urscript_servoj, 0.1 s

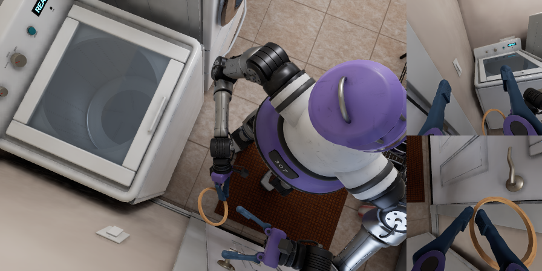R joints -1 27 -36 126 -150 54 -66, 374 -36 902, 46 67 -58, 74 7 66, 6. L joints 42 22 -26 137 -128 65 14, 422 18 1268, 51 -86 -11, -86 -51 1, 100. Torso joints 310. Camera 398 -131 2039, -10 -11 -99, -77 64 0
servoj([-0.0229, 0.4629, -0.6344, 2.2024, -2.6109, 0.9401, -1.1468]) # right
rq_move(239) # right
servoj([0.7336, 0.3830, -0.4599, 2.3858, -2.2254, 1.1346, 0.2449]) # left
rq_move(0) # left
set_torso([0.310])

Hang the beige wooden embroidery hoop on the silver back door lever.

servoj([0.0740, 0.4263, -0.7389, 2.1470, -2.6091, 0.9544, -1.2443]) # right
rq_move(255) # right
servoj([0.7330, 0.3833, -0.4593, 2.3864, -2.2244, 1.1340, 0.2445]) # left
